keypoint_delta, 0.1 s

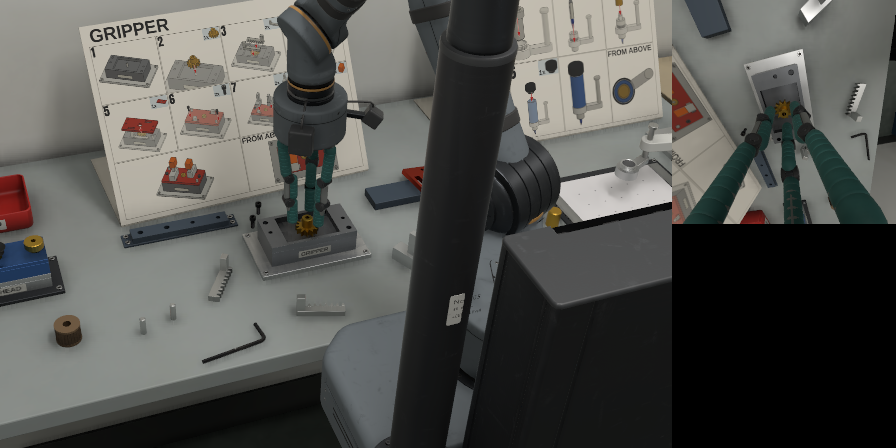R -1 881 1142, 0 100 0, 77 -1 -64, 29. Base. Camera 951, 3 62 78, 100 -5 0

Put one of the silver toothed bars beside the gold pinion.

R500479471494501501507501497
